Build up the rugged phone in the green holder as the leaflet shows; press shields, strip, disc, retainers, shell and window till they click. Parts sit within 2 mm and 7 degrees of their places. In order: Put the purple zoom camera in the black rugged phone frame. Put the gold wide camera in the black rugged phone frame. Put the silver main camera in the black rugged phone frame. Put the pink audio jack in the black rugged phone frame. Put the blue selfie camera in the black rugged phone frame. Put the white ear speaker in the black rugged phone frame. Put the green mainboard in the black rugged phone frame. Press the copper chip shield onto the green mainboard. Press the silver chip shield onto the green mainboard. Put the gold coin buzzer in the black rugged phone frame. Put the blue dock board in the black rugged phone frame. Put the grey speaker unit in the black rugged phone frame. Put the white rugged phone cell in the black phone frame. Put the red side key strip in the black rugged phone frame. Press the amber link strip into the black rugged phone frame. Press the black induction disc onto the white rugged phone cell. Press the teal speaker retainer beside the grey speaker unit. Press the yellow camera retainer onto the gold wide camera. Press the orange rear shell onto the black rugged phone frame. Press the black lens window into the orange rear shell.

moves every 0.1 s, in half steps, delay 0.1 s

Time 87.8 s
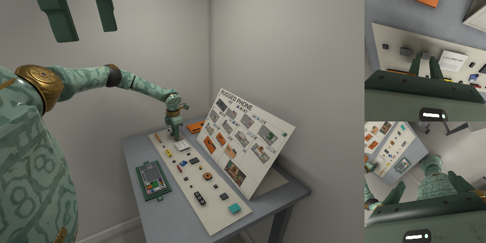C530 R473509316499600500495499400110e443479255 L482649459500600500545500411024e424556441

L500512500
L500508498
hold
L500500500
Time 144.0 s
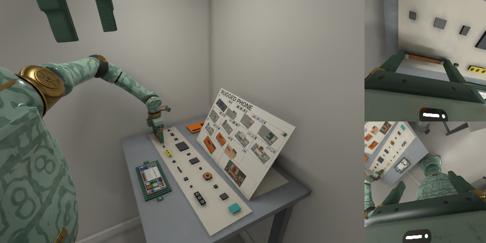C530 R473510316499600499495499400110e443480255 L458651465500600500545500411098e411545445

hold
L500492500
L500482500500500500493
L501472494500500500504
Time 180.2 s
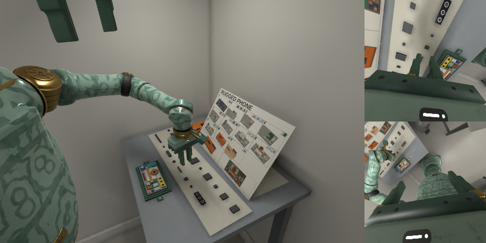C530 R473509316499600500495500400110e443480256 L497631388500600500419500441022e443563432

B514533457
B519542445
B521545440
B520544441
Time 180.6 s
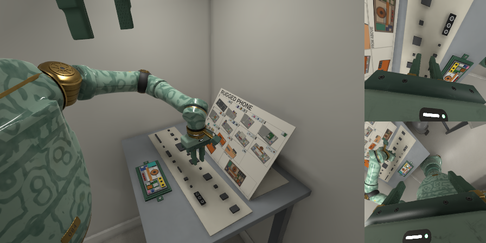C530 R481510319499600500481499402110e443480264 L515631386500600500412500453022e470563438

B517539449
B512529462
B506515480
hold
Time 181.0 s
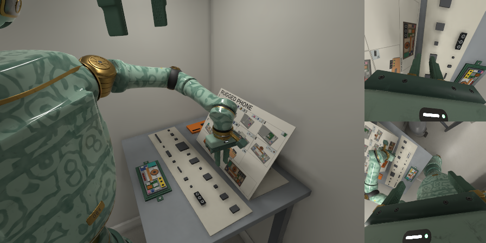C530 R490510320499600499467499406110e444480270 L533632382499600500406499466022e492563440

hold
hold
hold
hold
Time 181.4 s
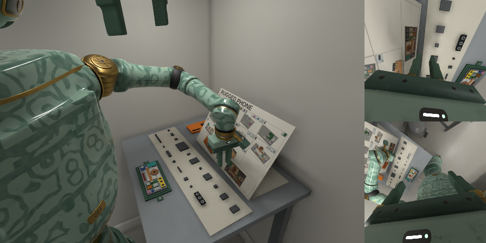C530 R489509319499600500467500406110e444480270 L532631381500600500406500466022e491563440

hold
hold
L491494518
L482490539500496500500
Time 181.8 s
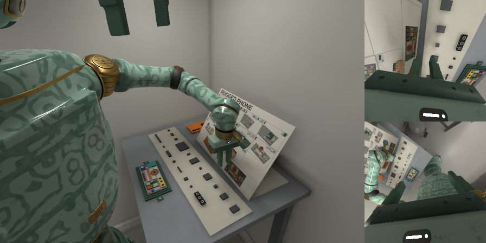C530 R489509319499600500467500406110e444480270 L532631382500600500406500466022e490562441

L473488557500486500500
L467488570500476500500
L459490586500468500500
L458490594500466500500
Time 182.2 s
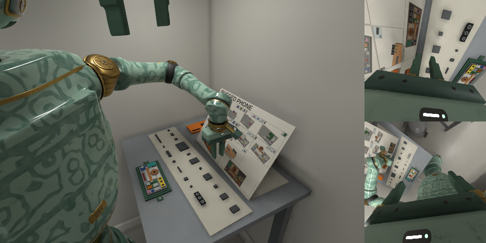C530 R490510319499600500467499406110e444480270 L526629396500600500411500454022e480555452

L457490598500466502500
L457490598500466502500
L459492598500468500500
L461494599500468500500
